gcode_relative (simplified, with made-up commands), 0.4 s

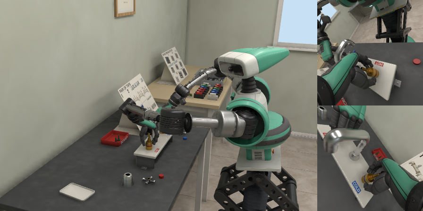R 487 -103 106, -1 -1 -100, 89 46 -1, 35, tips 15 22 124, 23 72 126, 6 72 125, -10 41 63, -21 40 57. L 491 108 107, 0 1 -100, 67 74 1, 34, tips 14 -23 124, 24 -71 125, 6 -72 125, -10 -40 64, -21 -39 57. Base. Camera -2 1510 812, 29 -90 -33, -95 -31 2

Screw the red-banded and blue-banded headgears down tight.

T1 G91 G1 X1.1 Y-0.5 Z0.6 A0.0 B0.0 C32.5 S34.8
T1 M100 (ring) 0.0 0.2 1.1
T1 M100 (little) -0.4 -0.7 1.0
T2 G91 G1 X-1.3 Y-0.2 Z-0.4 A0.0 B-0.1 C33.0 S33.9
T2 M100 (ring) 0.0 0.0 1.4
T2 M100 (little) -0.5 0.5 2.4
